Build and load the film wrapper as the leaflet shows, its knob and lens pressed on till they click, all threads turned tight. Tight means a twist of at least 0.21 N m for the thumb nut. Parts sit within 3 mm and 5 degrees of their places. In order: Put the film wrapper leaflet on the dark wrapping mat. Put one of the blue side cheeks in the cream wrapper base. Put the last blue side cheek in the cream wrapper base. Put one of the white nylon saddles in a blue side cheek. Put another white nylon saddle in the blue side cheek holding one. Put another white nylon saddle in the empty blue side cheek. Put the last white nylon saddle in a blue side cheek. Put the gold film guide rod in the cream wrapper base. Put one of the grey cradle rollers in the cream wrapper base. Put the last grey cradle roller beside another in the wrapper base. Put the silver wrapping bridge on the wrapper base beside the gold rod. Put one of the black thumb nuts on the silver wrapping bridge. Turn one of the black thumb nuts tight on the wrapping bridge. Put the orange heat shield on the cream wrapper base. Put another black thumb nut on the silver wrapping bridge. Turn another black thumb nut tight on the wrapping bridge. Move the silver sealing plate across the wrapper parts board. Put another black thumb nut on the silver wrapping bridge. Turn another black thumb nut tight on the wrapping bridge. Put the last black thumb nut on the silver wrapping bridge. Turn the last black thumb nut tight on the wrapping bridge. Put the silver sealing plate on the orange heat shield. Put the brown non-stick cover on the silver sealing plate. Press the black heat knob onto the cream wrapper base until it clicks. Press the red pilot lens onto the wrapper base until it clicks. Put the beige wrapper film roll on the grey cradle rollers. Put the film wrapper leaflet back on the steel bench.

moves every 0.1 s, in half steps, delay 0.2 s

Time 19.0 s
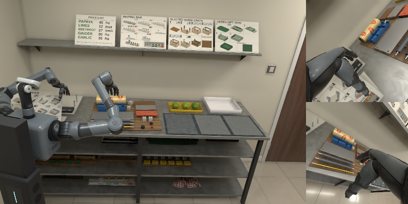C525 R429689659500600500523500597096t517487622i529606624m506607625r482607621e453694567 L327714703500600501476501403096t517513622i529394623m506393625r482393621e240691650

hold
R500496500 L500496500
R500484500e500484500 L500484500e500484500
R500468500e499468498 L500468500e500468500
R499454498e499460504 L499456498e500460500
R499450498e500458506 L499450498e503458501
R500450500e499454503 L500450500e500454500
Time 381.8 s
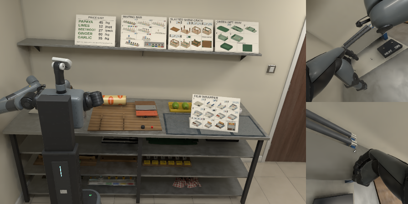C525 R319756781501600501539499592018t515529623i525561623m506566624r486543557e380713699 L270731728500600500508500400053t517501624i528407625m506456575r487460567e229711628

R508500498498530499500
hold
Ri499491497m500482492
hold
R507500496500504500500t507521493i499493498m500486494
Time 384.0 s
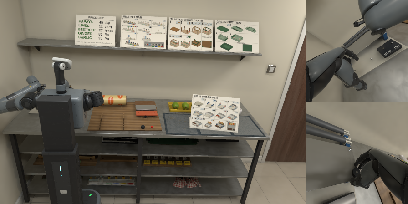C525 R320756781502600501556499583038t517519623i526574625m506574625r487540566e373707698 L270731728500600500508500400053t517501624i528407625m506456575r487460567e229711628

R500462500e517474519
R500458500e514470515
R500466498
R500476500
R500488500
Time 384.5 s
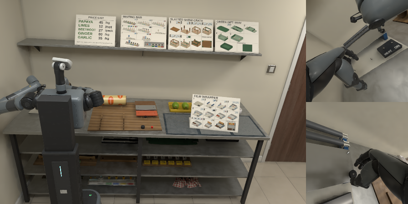C525 R320749781502600501556499583038t517519623i526574625m506574625r487540567e376702701 L270731728500600500508500400053t517501624i528407625m506456575r487460567e229711628

hold
hold
hold
Rt500497501i500505501m500502500r500500501
Rt500487502i501514502m500510502r500499513
Rt500476500i502526500m500522501r500513540
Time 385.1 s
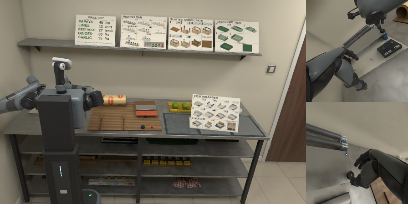C525 R320746781502600500556499583038t517519623i526574625m506574625r487540567e376701702 L270731728500600500508500400053t517501624i528407625m506456575r487460567e229711628

Rt501475498i502525497m500527500r497544552
Rt500479497i502516497m500522499r495561541
Ri501509498m500513499r496550516
Rm500506499r497529501
Rr499513498
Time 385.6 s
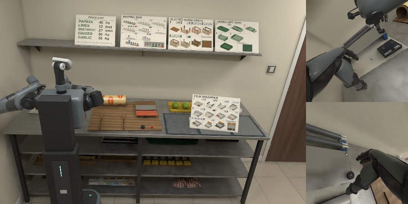C525 R320746781502600500556499583096t517490623i529604624m506603626r484587623e376701702 L270731728500600500508500400053t517501624i528407625m506456575r487460567e229711628

hold
hold
hold
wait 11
Re493516489
Re486526483
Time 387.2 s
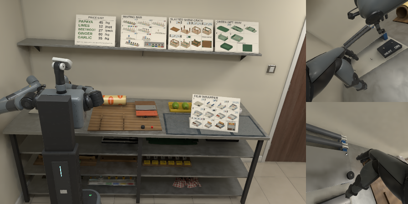C525 R320746781502600500556499583096t516487622i529605624m506607625r482607621e376701702 L270731728500600500508500400053t517501624i528407625m506456575r487460567e229711628

Re484522483
Re481518482
Re481516482
R502502500e484514485
Re492508492
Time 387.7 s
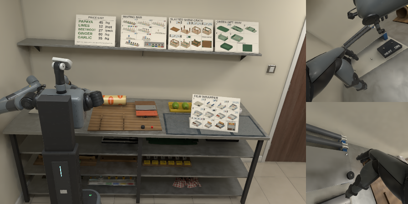C525 R320746781501600500556499583096t516487622i529605624m506607625r482607621e373705698 L270731728500600500508500400053t517501624i528407625m506456575r487460567e229711628

hold
hold
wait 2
R509486502500498500500t500504502i500498501m500496500r500496500
R522476507e533500519
R549482515500496500500e565508532
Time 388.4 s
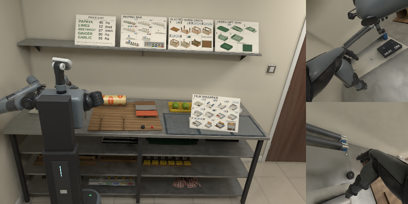C525 R320745781502600500556499583096t516487622i529605624m506607625r482607621e371707696 L270731728500600500508500400053t517501624i528407625m506456575r487460567e229711628

R575494523500492500500e586522531
R600500531498490500500e596532522
R615500534499490502500e601532517
R621500535500488502500
R623498532500488500500
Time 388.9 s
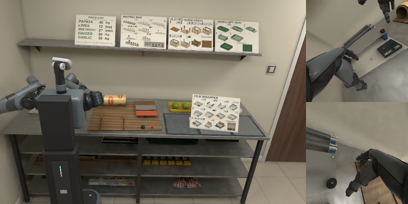C525 R339743786501600500550499586096t517491623i529603625m506603625r482603622e388712703 L270731728500600500508500400053t517501624i528407625m506456575r487460567e229711628

R622498528500488500500
R623500524500488500500
R625500517500488500500
R626500513500486500500
R627498506500486500500
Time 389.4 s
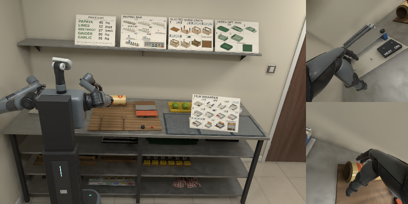C525 R372743794501600501540499592095t517491623i529603625m506603625r482603622e415719702 L270731728500600500508500400053t517501624i528407625m506456575r487460567e229711628

R626498501500486500500
R624498495500486500500
R625500490500488500500
R626500486500488500500
R625500482498486500500
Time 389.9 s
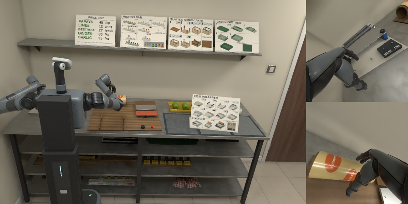C525 R406742794501600501527499596095t517491623i529603625m506603625r482603622e437722693 L270731728500600500508500400053t517501624i528407625m506456575r487460567e229711628

R624498476498486500500
R621498471500486500500e567486447
R621500465500486500500
R620498461500486500500
R617498455500486500500
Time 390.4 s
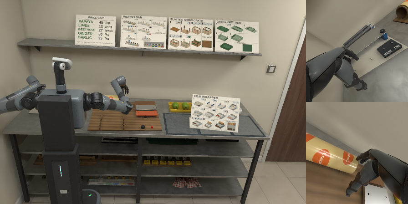C525 R440743787501600500514500599095t517491623i529603625m506603625r482603622e456720680 L270731728500600500508500400053t517501624i528407625m506456575r487460567e229711628

R614500452500486500500
R613500446498486500500
R611498440498486500500
R608498437500486500500
R606504435500486500500
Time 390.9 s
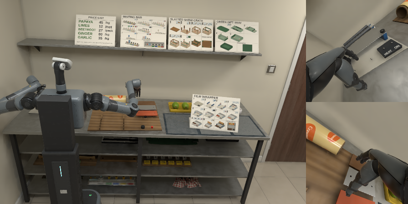C525 R471742774500600500500500600095t517491623i529603625m506603625r482603622e469716664 L270731728500600500508500400053t517501624i528407625m506456575r487460567e229711628

R599522439498488500500
R582544449498490500500
R550562469
R521570487500498498500
R505556497
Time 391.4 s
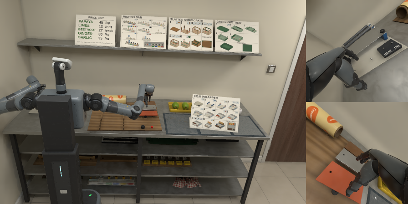C525 R497749758500600500489500599095t517491623i529603625m506603625r482603622e475714651 L270731727500600500508500400053t517501624i528407625m506456575r487460567e229711628

R500534500
R498518500500500500500
hold
hold
hold
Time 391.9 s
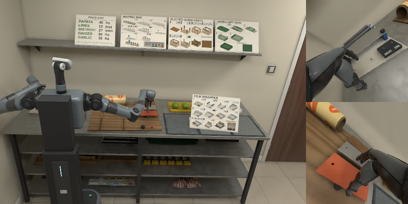C525 R498760758500600500488500599095t517491623i529603625m506603625r482603622e473718650 L270731728500600500508500400053t517501624i528407625m506456575r487460567e229711628

hold
hold
hold
R500498498
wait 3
R500514500
R502530500
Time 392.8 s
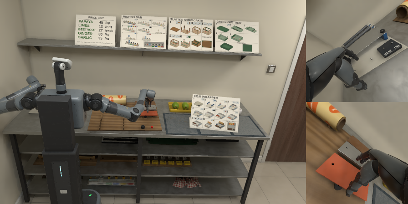C525 R498759757500600500488500599095t517491623i529603625m506603625r482603622e473718650 L270731728500600500508500400053t517501624i528407625m506456575r487460567e229711628

R502540500
R500542500
R500536500
R500526500500500498500
R498514500
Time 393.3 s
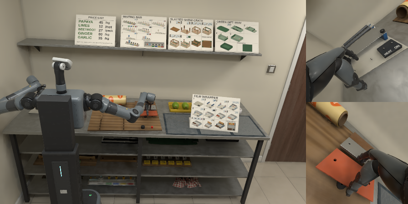C525 R498768757500600500488500599095t517491623i529603625m506603625r482603622e472721650 L270731728500600500508500400053t517501624i528407625m506456575r487460567e229711628

hold
hold
Rt500502501i500497500m500498500r500499500
Rt500505501i500495500m500496500r500496500
Ri500495500m500496500
R500504500t500499500m500495500r500496500
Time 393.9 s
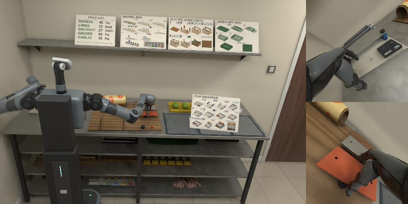C525 R498770757501600501489499599093t517491623i529602625m506601625r482602622e471722650 L270731727500600500508500400053t517501624i528407625m506456575r487460567e229711628

Rt500505501i500497501m500499500r500495500
Rt501520503i499490502m500496500r500494500
Rt501535502i499484502m500493500
Rt501539501i499481501m500491500
Rt501538500i499480501m500490500r500495501
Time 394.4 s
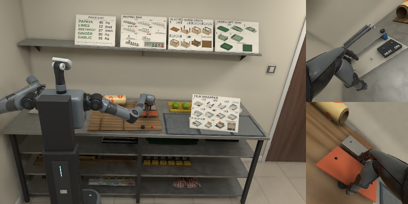C525 R498771757501600501488499599087t517494624i528597625m506598625r483597621e471722650 L270731727500600500508500400053t517501624i528407625m506456575r487460567e229711628

Rt502537500r500494501
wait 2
R500486500
R499466502
R488442509
R471430515
R442432531
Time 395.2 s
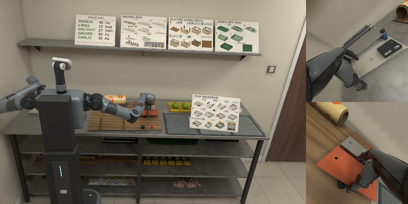C525 R498768758501600500488500599084t516496624i528597625m506597624r483598621e472721650 L270731728500600500508500400053t517501624i528407625m506456575r487460567e229711628

R412444544
R395454542500502500500
R388456529e496496517
R385458509500502502500
R387456492
